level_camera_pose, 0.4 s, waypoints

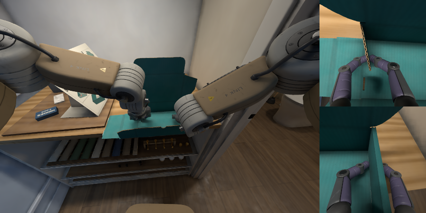R 120 395 392, 8 63 77, 100 -9 -3, 8, tips 0 -16 144, 0 9 147. L -87 395 374, -4 87 50, 98 -6 18, 0, tips 0 -1 144, 0 -17 144. Base. Head 1 40. Camera 414, 0 65 76, 100 0 0
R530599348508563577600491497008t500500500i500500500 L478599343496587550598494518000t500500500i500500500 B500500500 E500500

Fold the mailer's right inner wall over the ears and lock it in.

R529601347502557582600495501000t500501499i500487494 L478602343496587549598494518000t500496498i500506499 E499500
